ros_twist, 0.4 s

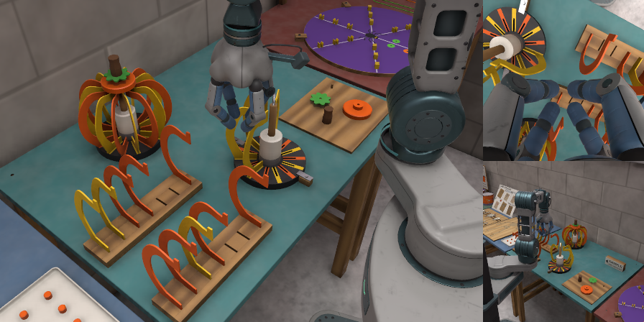R 449 -93 231, 1 0 -100, 67 74 1, 21, tips 0 -21 157, 20 0 157, 0 20 157, -20 0 158. Base. Camera 249 542 748, 22 -70 -69, -95 -30 1

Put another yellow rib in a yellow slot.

twist: {linear: {x: 0.022, y: 0.231, z: 0.004}, angular: {x: -0.01, y: 0.01, z: 1.34}}
gripper: {position: 0.022}
thumb: {thumb_x: 0.000, thumb_y: 0.000, thumb_z: 0.000}
index: {index_x: 0.000, index_y: 0.000, index_z: 0.000}
middle: {middle_x: 0.000, middle_y: 0.000, middle_z: 0.000}
ring: {ring_x: 0.000, ring_y: 0.000, ring_z: 0.000}
cmd_vel: {linear: {x: 0.000, y: 0.000}, angular: {z: 0.000}}
